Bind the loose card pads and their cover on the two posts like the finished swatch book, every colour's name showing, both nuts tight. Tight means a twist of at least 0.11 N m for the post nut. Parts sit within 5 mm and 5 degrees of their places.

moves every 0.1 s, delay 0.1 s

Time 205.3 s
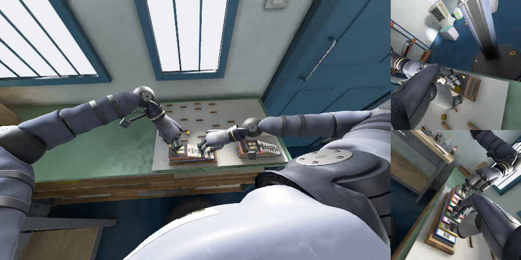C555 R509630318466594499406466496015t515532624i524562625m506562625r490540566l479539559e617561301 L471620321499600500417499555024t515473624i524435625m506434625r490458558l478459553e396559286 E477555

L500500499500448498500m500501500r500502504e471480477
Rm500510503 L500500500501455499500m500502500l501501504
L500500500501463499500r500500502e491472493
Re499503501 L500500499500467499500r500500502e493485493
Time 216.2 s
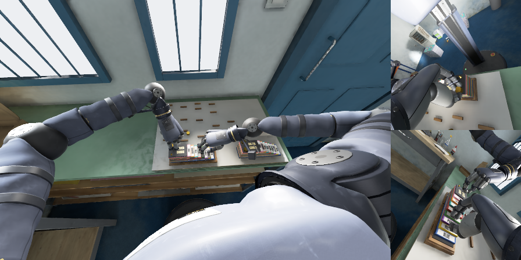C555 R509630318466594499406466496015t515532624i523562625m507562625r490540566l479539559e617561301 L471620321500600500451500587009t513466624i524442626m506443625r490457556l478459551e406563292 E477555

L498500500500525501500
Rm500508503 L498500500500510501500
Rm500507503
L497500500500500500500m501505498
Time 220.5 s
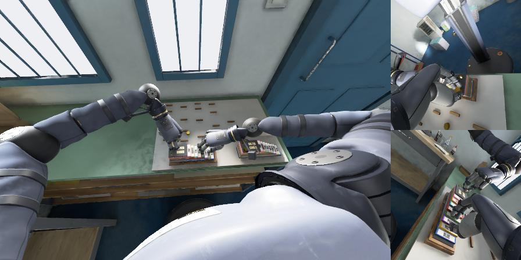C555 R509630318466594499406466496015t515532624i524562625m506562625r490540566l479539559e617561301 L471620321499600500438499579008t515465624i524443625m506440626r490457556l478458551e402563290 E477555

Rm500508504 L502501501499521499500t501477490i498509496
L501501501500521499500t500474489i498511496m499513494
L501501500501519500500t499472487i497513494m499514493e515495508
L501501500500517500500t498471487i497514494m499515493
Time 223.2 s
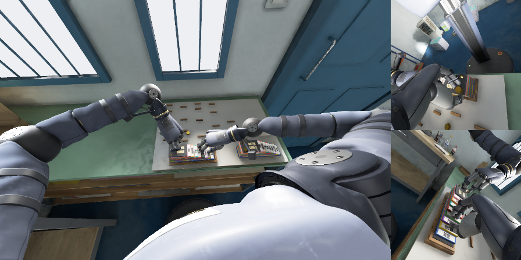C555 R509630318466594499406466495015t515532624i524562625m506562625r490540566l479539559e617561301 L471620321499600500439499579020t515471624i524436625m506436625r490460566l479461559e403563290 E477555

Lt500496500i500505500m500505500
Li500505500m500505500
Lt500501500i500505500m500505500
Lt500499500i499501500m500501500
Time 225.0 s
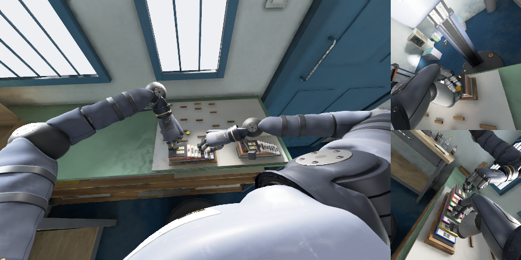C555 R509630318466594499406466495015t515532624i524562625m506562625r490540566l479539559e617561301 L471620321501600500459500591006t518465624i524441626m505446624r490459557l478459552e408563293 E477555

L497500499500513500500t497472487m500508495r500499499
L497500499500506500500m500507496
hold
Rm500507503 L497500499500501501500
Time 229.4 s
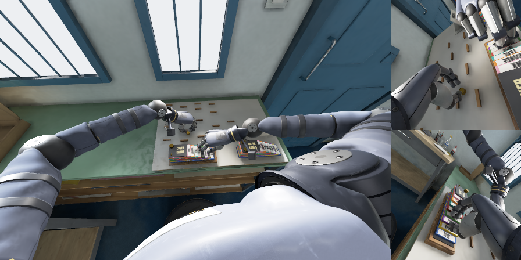C555 R509630318466594499406466495015t515532624i524561625m506562625r490540566l479539559e617561301 L488636351501600503407502462015t516464621i523434624m506434623r490460564l479461558e407572290 E477555

L499509500
hold
hold
hold
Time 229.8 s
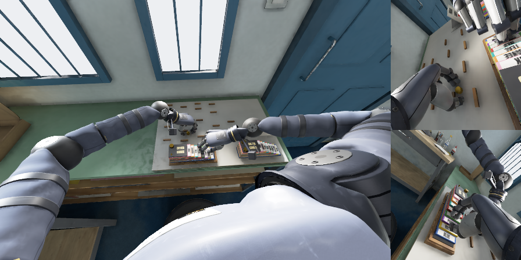C555 R509630318466594499406466495015t515532624i524561625m506562625r490540566l479539559e617561301 L488640351500600500407500462031t515476624i524430625m506430625r490460566l479461559e409574290 E477555

Lt500494500i500505500m500505500
hold
Lt500495500i500505500m500505500
Lt500495500i500505500m500505500
Li500505500m500505500
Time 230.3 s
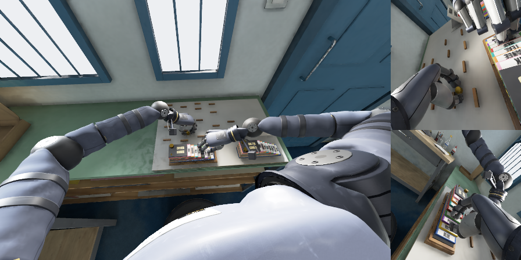C555 R509630318466594499406466495015t515532624i524561625m506562625r490540566l479539559e617561301 L488640351500600500407500462021t515471624i524435625m506435625r490460566l479461559e409574290 E477555

Lt500496500i500505500m500505500
Lt500495500i500505500m500506500
Lt500500499m500506500
Rm501508503 Lt500496499i499502499m500502499
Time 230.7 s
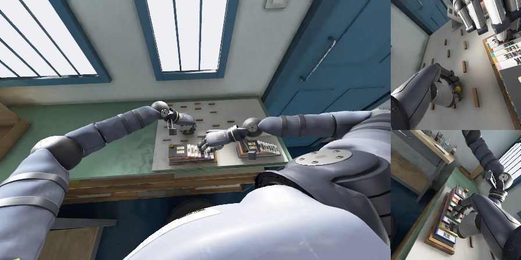C555 R509630318466594499406466495015t515532624i524561625m506562625r490540566l479539559e617561301 L488640351500600500407500462012t515468625i524440626m506440626r490460566l479461559e409574290 E477555

Lt501489496i499504498m500503497r500500498l500500498
Lt502481494i498506497m500505496r500500497l501500497
Lt502482494i498507497m500507496r500500497
Lr500500497l501499497
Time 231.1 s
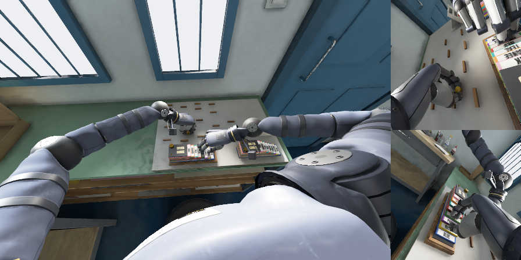C555 R509630318466594499406466495015t515532624i524561625m507562625r490540566l479539559e617561301 L488640351500600500407500462010t515466624i524441625m506441625r490460564l479461558e409574290 E477555

Lt501485495i499508497m499508496r500500497
Lr500500497l500500498
Rm500507503 Li499508498r500500497l500500498
hold
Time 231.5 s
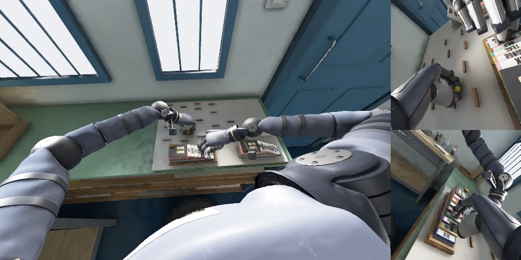C555 R509630318466594499406466495015t515532624i524561625m507562625r490540566l479539559e617561301 L488640351500600500407500462009t515465624i524441625m506441625r490460561l479460555e409574290 E477555

R499504499 Lr500499497l500499498
L499495500500499500500
L498484498500498500500
R499503500 L495472492500494500500r499499499l500499499e483477499
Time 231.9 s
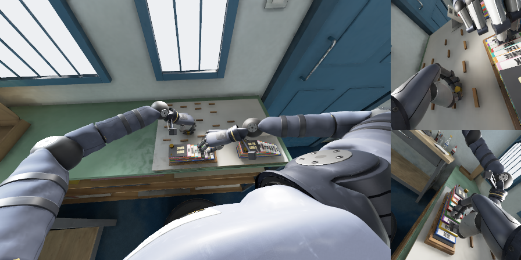C555 R509630318466594499406466495015t515532624i524561625m506562625r490540566l479539559e617561301 L488639351500600500408500462009t515465624i524442625m506441625r490459557l479459552e409573290 E477555

L492462485500487500500
R499504500 L489458477500481500500e469473489
L486458470500476499500m500507497r500498499e467485482
L483466465499471500500e471491481
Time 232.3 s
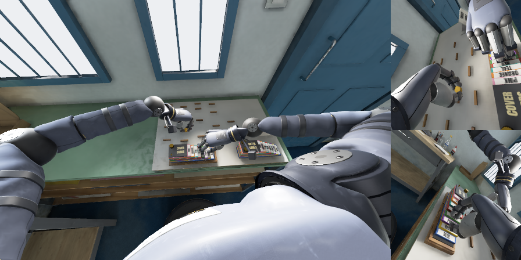C555 R509630318466594499406466495015t515532624i524561625m506562625r490540566l479539559e617561301 L485624345499600501416500446009t515465624i524442625m506441625r490458557l478458551e399563288 E477555

L482479462499467500500
L482490460499465500500
L481497459499464500500
L482500462499466500500
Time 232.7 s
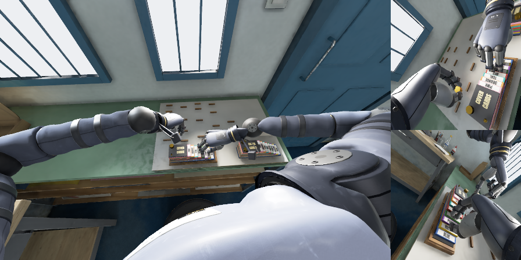C555 R509630318466594499406466495015t515532624i524561625m506562625r490540566l479539559e617562301 L477614328499600501449500414009t515465624i524442625m506441625r490457556l478458551e388562280 E477555

L484501467499471500500
L487502474499477500500e502507500
L491505483499485501500
L495506491499492501500
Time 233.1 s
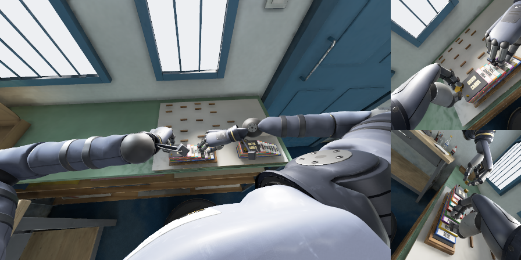C555 R509630318466594499406466495015t515532624i524561625m506562625r490540566l479539559e617562301 L470613314501600501490501401009t515465624i524442625m506441625r490457556l478458551e387566277 E477555

hold
hold
hold
L500501500
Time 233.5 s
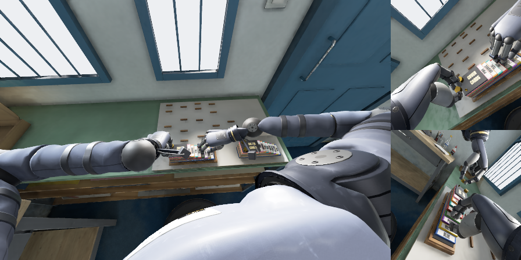C555 R509630318466594499406466495015t515532624i524561625m506562625r490540566l479539559e617561301 L469614312500600500497500400009t515465624i524442625m506441625r490457556l478458551e387568278 E477555

R499505500 L502502500
L503504500
L503504500
R499504500 L503504500
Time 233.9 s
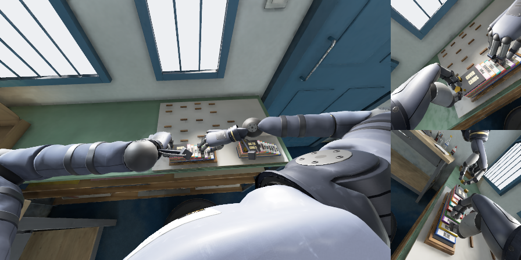C555 R509630318466594499406466495015t515532624i524561625m506562625r490540566l479539559e617562301 L470615311500600500497500400009t515465624i524442625m506441625r490457556l478458551e388568278 E477555

L503504500
R499505500 L502504500
L502504500
R499504500 L501504501
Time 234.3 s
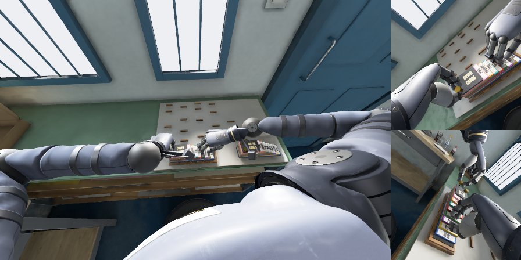C555 R509630318466594499406466495015t515532624i524561625m506562625r490540566l479539559e617562301 L472617311499600500497500400009t515465624i524442625m506441625r490457556l478458551e390570279 E477555

L500505501
L499505500
Rm501507504 L499505500
L499504500
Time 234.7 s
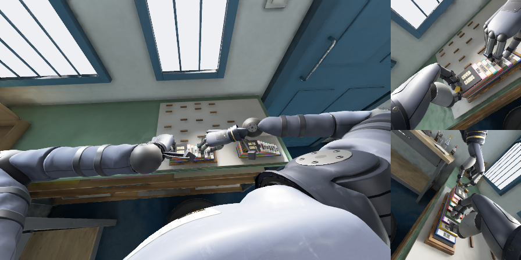C555 R509630318466594499406466495015t515532624i524561625m506562625r490540566l479539559e617562301 L472619311500600500497500400009t515465624i524442625m506441625r490457556l478458551e390571279 E477555

Lt500485495i498508497
L500502500
hold
R499504499m500508503
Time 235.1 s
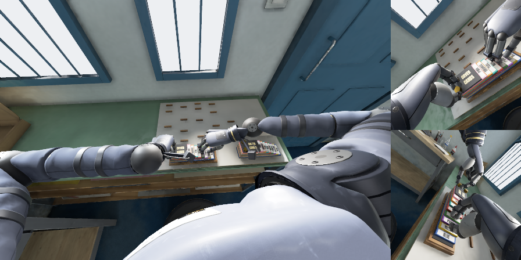C555 R509630318466594499406466495014t515532624i524561625m507561626r490540566l479539559e617562301 L472619311500600500497500400009t514465624i524442625m506441625r490457556l478458551e390571279 E477555

hold
hold
Rm501509503 L499501500500509500500
L499501500500520500500
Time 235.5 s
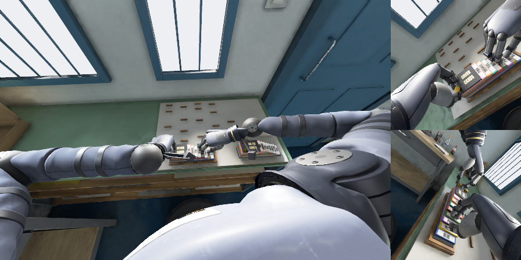C555 R509630318466594499406466496015t515532624i524561625m506561625r490540566l479539559e617561301 L472619311500600500495500400009t514465624i524442625m506441625r490457556l478458551e390571279 E477555

L498502500499534500500e475481482
L498502499499545500500
Rm500509503 L497502499499548500500e478468484
L497502500499545499500e487459494
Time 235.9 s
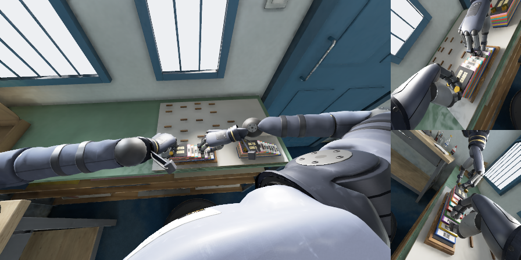C555 R509630318466594499406466496015t515532624i524561625m507562625r490540566l479539559e617562301 L472620311499600500445499417009t514465624i524442625m506440625r490457556l478458551e381564273 E477555

L497502500500540499500
L497502500500535499500
L497502501500533499500
L497502502500533500500e506500507
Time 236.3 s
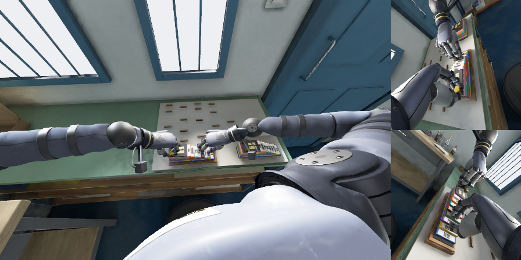C555 R509630318466594499406466496015t515532624i524561625m506562625r490540566l479539559e617562301 L471620311499600500408500460009t514465624i524442625m506440625r490457556l478458551e378549272 E477555

L498502502500535500500e506526505
L498502502499538500500e510543506
L498502502499542500500
R499504500 L498502502499548500500
